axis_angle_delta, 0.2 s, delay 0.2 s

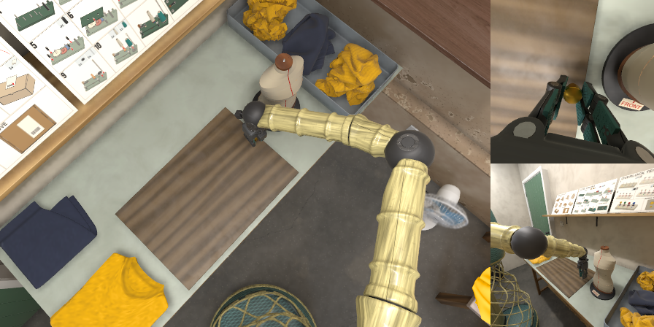R 790 -317 74, 1 -1 -100, 19 -98 1, 27. Base. Camera 375 -90 1452, 24 -11 -97, -43 -90 -1

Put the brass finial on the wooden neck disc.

position: 0.0 0.0 10.3; rotation: -0.01 0.03 1.00 14.9; gripper: 0.0
base: 0.0 0.0 0.0
